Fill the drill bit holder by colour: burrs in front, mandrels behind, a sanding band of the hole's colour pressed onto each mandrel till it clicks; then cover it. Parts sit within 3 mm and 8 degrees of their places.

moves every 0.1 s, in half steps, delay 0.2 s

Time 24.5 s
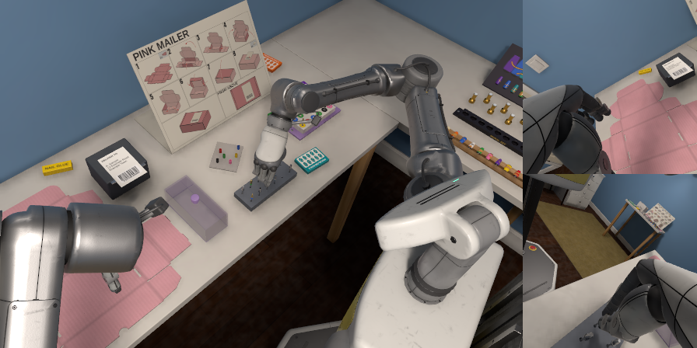C551 R517729430493600493465491407000t517544634i518559635m507547570r489545562e612676477 L440662333500600500583500444104t509510633i525388635m506387635r489387631e458643238

R549466576499536498500i500495498m500500501r500500501
R556476591499538498500
R557478593499538498500m500500501r500500501
R556480591499536498500r500500501
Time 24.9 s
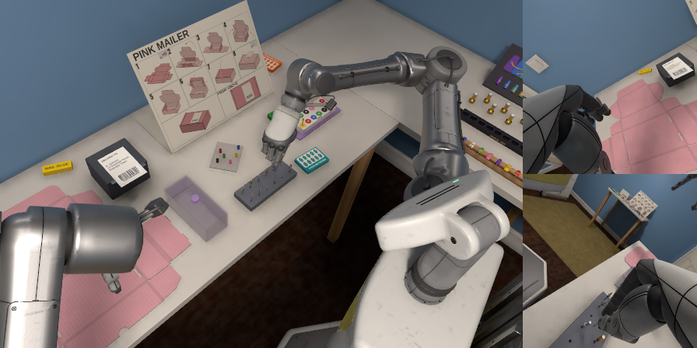C551 R525719443493600495446491417000t517544634i518559635m507548569r489546561e628666472 L441662333500600500583500444104t509510633i525388635m506387635r489387631e458643238

R556480591499536498500m500500501
R556482591499538498500
R558486590501538497500
R559488592501538497500
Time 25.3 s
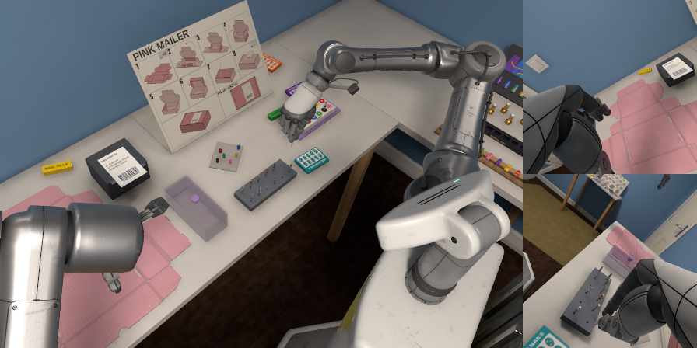C551 R536716462492600495426491434000t517544634i518559635m507548570r489546562e642656464 L441662333500600500583500444104t509510633i525388635m506387635r489387631e458643238

R559490592501536497500
R556492591499536498500
R556496591499538498500
R557496593501538497500
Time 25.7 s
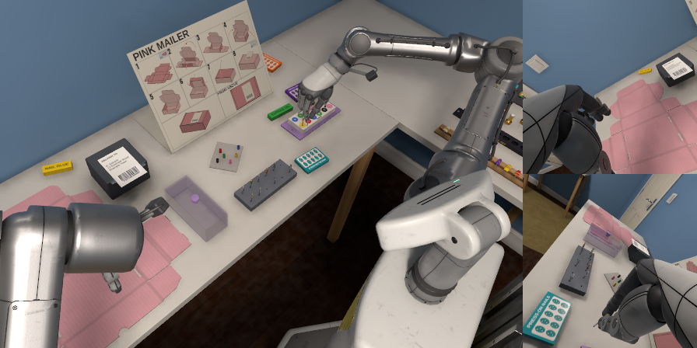C551 R546714479492600497412492453000t517544634i518559635m507548571r489546562e648650458 L441661333500600500583500444104t509510633i525388635m506387635r489387631e458643238

R559498592501538497500
R558500590501538497500
R554504587502536499500
R544528568502534499500t501504499m500499501r500499501
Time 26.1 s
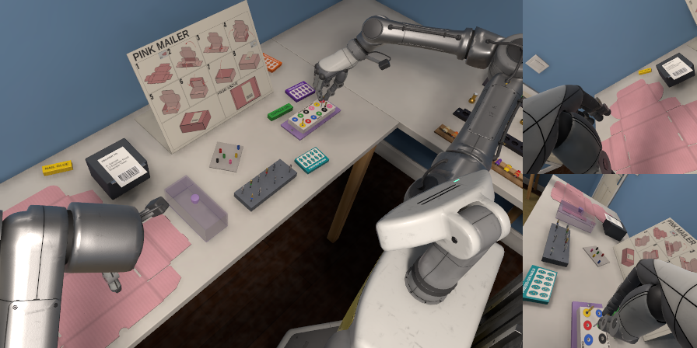C551 R559713500493600498402492481000t517544634i518559635m507548571r489546562e651645454 L441661333500600500583500444104t509510633i525388635m506387635r489387631e458643238

R529550546501530497500
R514558522501522497500
R504546505502514499500
R500526496
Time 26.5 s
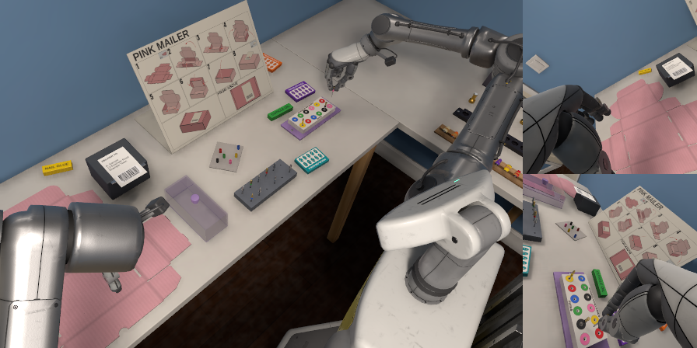C551 R567720514493600499400493504000t517543634i518559635m507547571r489545563e651646454 L441661333500600500583500444104t509510633i525388635m506387635r489387631e458643238

R499508494
hold
hold
hold
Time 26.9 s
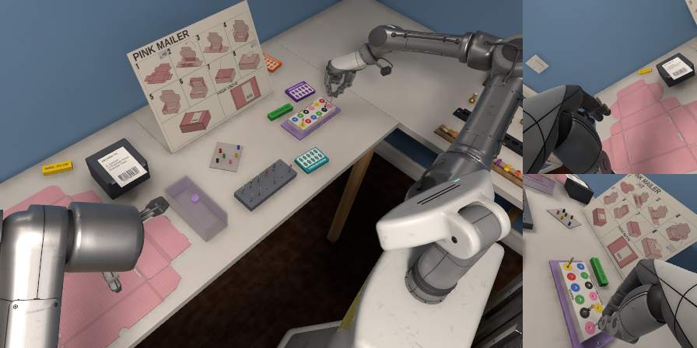C551 R568725514493600500401493508000t517543634i518559635m507547571r489545563e651646455 L441661333500600500583500444104t509510633i525388635m506387635r489387631e458643238

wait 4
R499504498
R498512496
R500518496
R501518497i501497499
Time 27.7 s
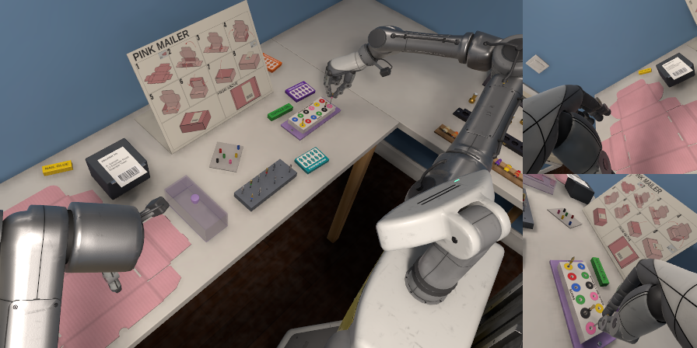C551 R567727514494600500401494508000t517543634i518559635m507547571r489545563e651646455 L441661333500600500583500444104t509510633i525388635m506387635r489387631e458643238

R502518499t500501500i500499500
R502516499t500499500i500501500
R501508497
Rt500499500i500501500
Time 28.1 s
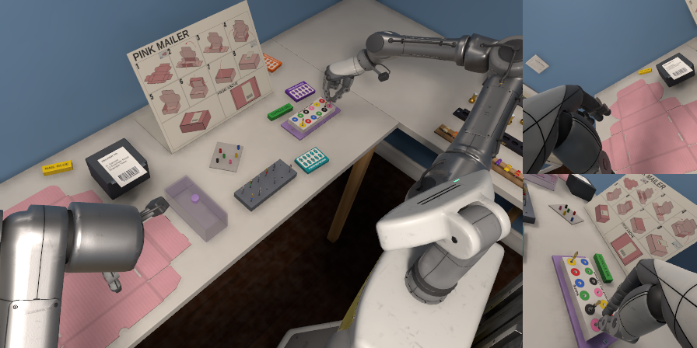C551 R567731514494600500401494508000t517543634i518560635m507547571r489545563e651648456 L441661333500600500583500444104t509510633i525388635m506387635r489387631e458643238

Rt500499500i500501500
Rt499497500i499503500
Rt499496500i499504500
Rt499496500m500500502r500499503
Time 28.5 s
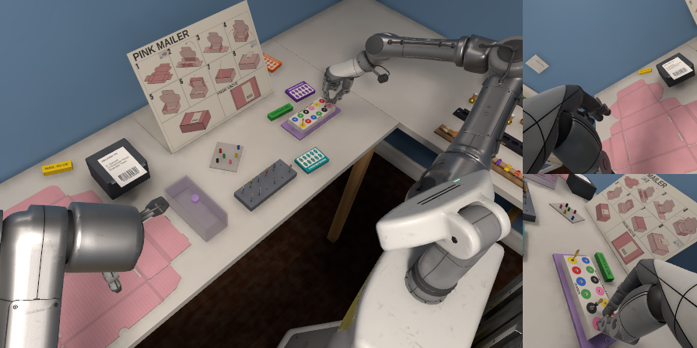C551 R567731514494600500401494508000t517541634i517561635m507547572r489545563e651648456 L441661333500600500583500444104t509510633i525388635m506387635r489387631e458643238

Rm500501504r500499505
Rt500498500m500501504r500499506
Ri500501500m499501504
Rr500500503
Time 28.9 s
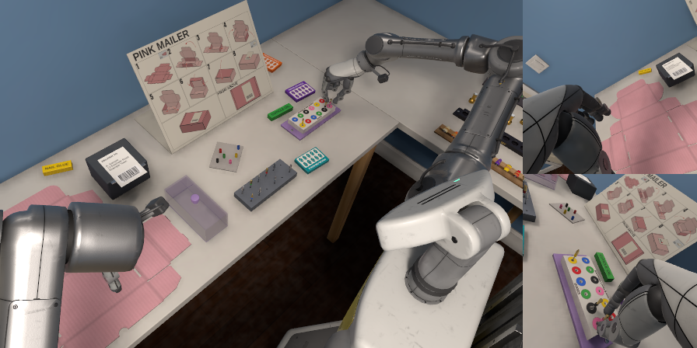C551 R567731514494600500401494508003t516537634i517564635m507548575r489544568e651648456 L441661333500600500583500444104t509510633i525388635m506387635r489387631e458643238

R501490497m500500502
R501468497m500500502
R492448488500498500500
R474442461500492500500m500499501
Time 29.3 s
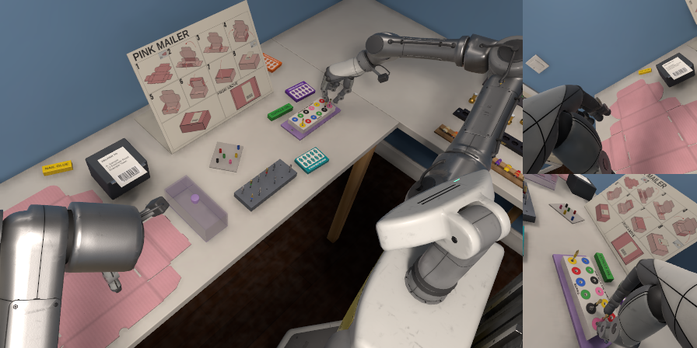C551 R567729514493600500401493508004t516536634i517565635m507548578r489544571e651647455 L441661333500600500583500444104t509510633i525388635m506387635r489387631e458643238

R455454434500488500500m500499501
R442474414500484500500m500499501
R433490405500484500500
R432498401500482500500m500500501
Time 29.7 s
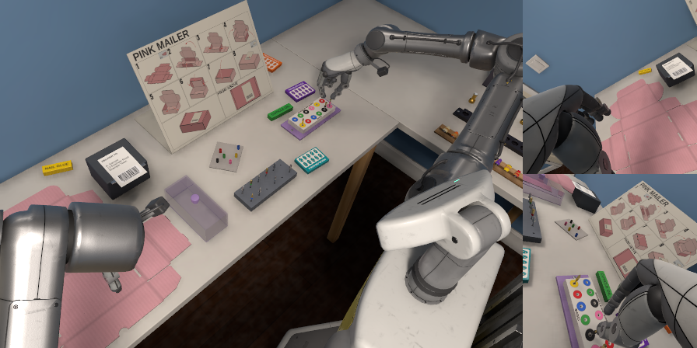C551 R559720502494600500400494501004t516536634i517565635m507547579r489544571e652644453 L441661333500600500583500444104t509510633i525388635m506387635r489387631e458643238

R432498401501484502500
R432498401499484503500
R430500402498484501500
R430504402498482501500
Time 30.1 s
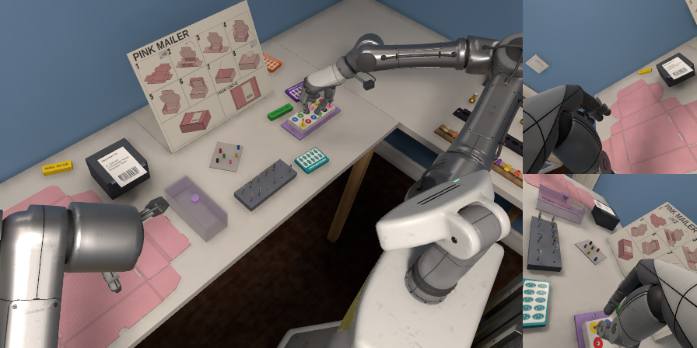C551 R545720483494600500401494489004t516536634i517565635m507547580r489544571e650646455 L441661333500600500583500444104t509510633i525388635m506387635r489387631e458643238

R430506402499482503500
R432508401499484503500e456556544
R434510402501484502500
R436512406501484502500
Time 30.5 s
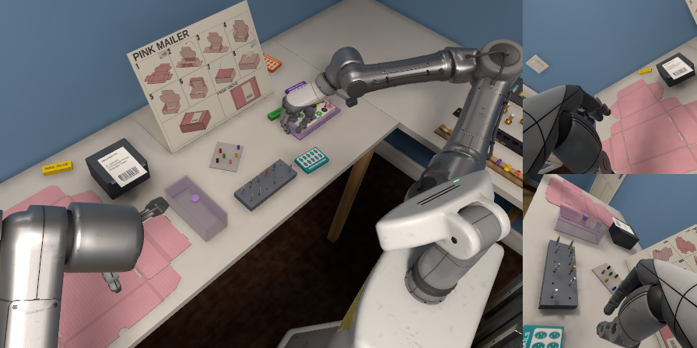C551 R531721463494600498403494477004t516536634i517565635m507547580r489544571e644657464 L441661333500600500583500444104t509510633i525388635m506387635r489387631e458642238

R443514416498486501500
R452512432498488501500
R467510451501492502500
R484504474501496502500
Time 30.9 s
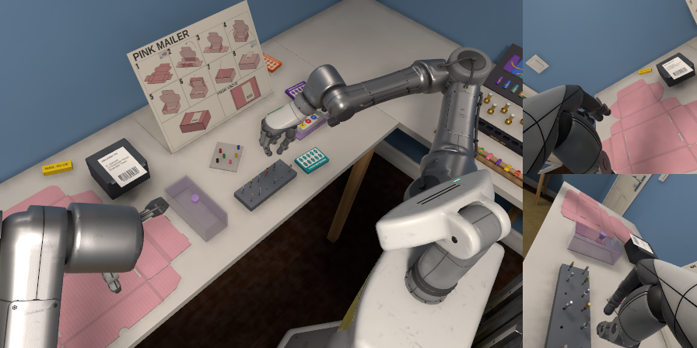C551 R518724446494600498406494468004t516536634i517565635m507547580r489544571e631670472 L440662333500600500583500444104t509510633i525388635m506387635r489387631e458642238

hold
hold
hold
hold
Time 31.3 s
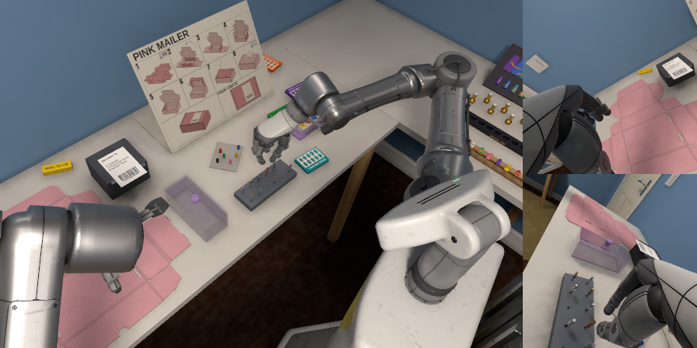C551 R516725443494600498406494466004t516536634i517565635m507547580r489544571e628672473 L441661333500600500583500444104t509510633i525388635m506387635r489387631e458642237

hold
R503500501
hold
hold
hold
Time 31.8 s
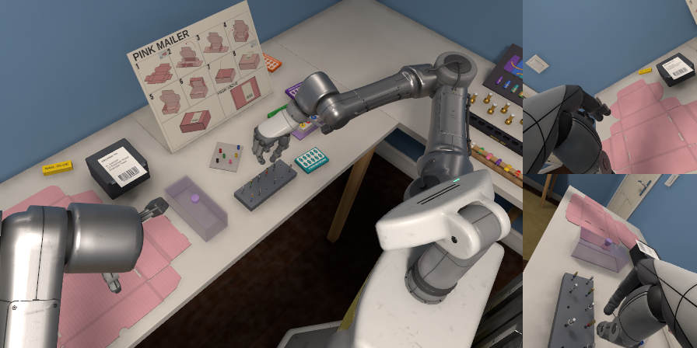C551 R516725443494600498406494466004t516536634i517565635m507547580r489544571e629672473 L440662333500600500583500444104t509510633i525388635m506387635r489387631e458642237

R503516492497500503500
R503532488496500506500
R501540488
R500536496499500503500
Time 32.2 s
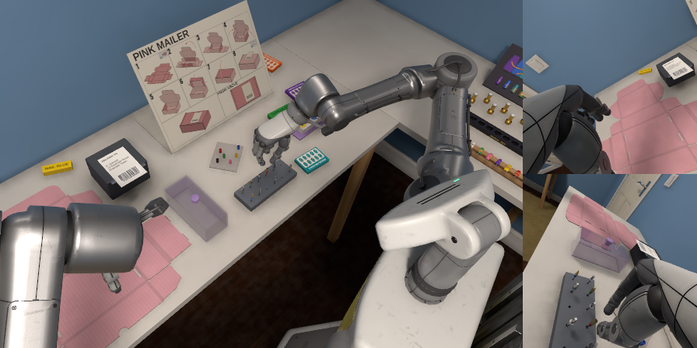C551 R516728442492600497406491466004t516536634i517565635m507547580r489544571e629674473 L440662333500600500583500444104t509510633i525388635m506387635r489387631e458642238

R501522497
hold
hold
Rt500502500i500499500
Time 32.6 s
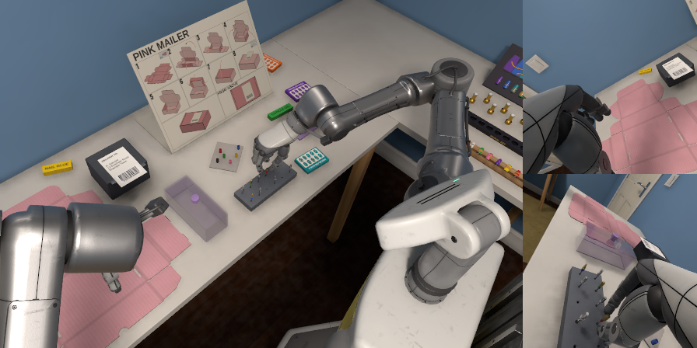C551 R516733441491599496406490466004t516536634i517565635m507547580r489544571e629677473 L440662333500600500583500444104t509510633i525388635m506387635r489387631e458642238

Rt501505500i500496500
hold
Rt501504500i501495500
Rt501504500i501495500
Rt500501500i500498500
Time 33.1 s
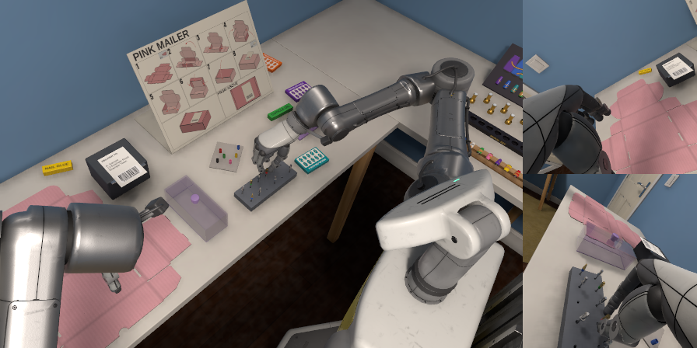C551 R516733441491599496406490466000t517540634i517562635m507547580r489544571e629677473 L440662333500600500583500444104t509510633i525388635m506387635r489387631e458642238

Rt500504498i500496498m500500499
Rt501508497i501492497m500500497r500500497
Rt501512496i502490496m500500496
Rt501511496r500500497
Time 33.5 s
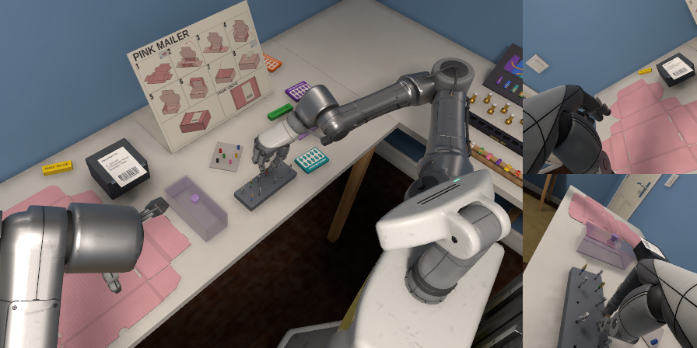C551 R516733441491599496406490466000t517541635i517560636m507547580r489544571e629677473 L440662333500600500583500444104t509510633i525388635m506387635r489387631e458642238

Rt501511496i502490496m500500497r500500497
Rt501510496m500500497r500500497
Rt501510497m500500497r500500497
R502496499t501509497m500500497r500501497
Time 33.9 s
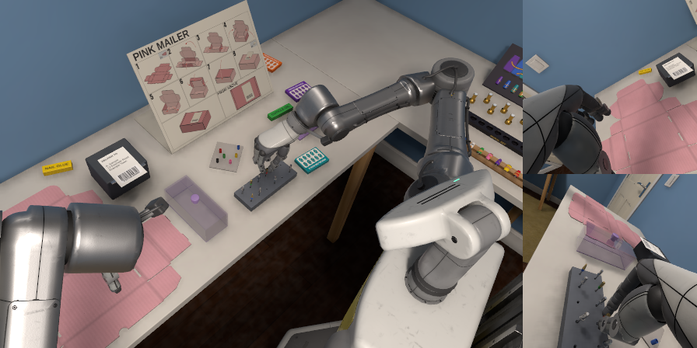C551 R516733441491599496406490466000t517543634i518560635m507547576r489544567e629677473 L440662333500600500583500444104t509510633i525388635m506387635r489387631e458642238

R502484499t501508498i501492498m500500497r500501497
R503466501t501507498i501493498m500500497r500501497
R508446512500504500500t501506498i501494498m500500497r500501498
R518436525500510500500m500501497r500501499
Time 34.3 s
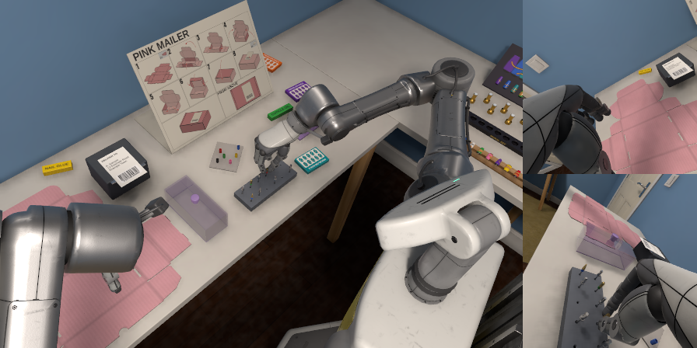C551 R516731442491599496406490466000t517542634i518560635m507548572r489545563e630675473 L440662333500600500583500444104t509510633i525388635m506387635r489387631e458642238

R534442551499514498500m500501499
R546454574499516498500i500495498
R554464587499518498500t501505499r500500501
R556470591499518498500m500499501
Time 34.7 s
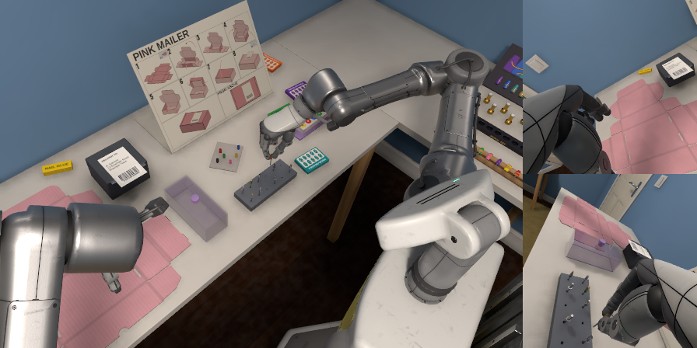C551 R521720449491600497404490473000t517542634i518560635m507549569r489546561e638663468 L440662333500600500583500444104t509510633i525388635m506387635r489387631e458642237

R556476591501518497500
R556482591501518497500r500500501
R556486591501518497500m500500501
R559492592501518497500
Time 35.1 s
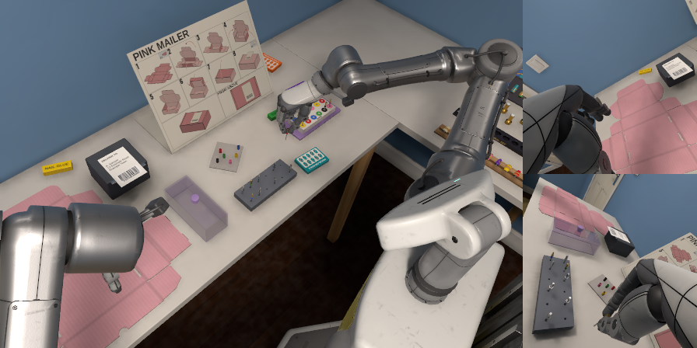C551 R532715468492600497401491486000t517542634i517560635m507548570r489546562e647651460 L441661333500600500583500444104t509510633i525388635m506387635r489387631e458642238

R559496592501518497500
R557504588501518497500
R544528568501518497500
R529550546501516497500
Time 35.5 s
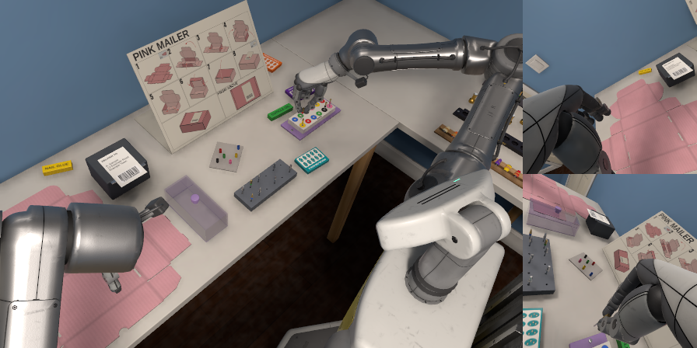C551 R542713484492600498400492497000t517542634i517560635m507548571r489546563e650646456 L441661333500600500583500444104t509510633i525388635m506387635r489387631e458642238

R514556522501512497500
R507546506
R503526497
R500508496
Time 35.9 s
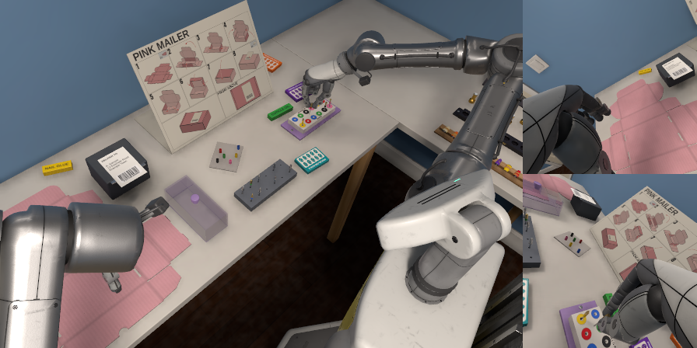C551 R549723496494600498401494508000t517542634i517560635m507548571r489546563e650647456 L441662333500600500583500444104t509510633i525388635m506387635r489387631e458642238

hold
hold
hold
hold
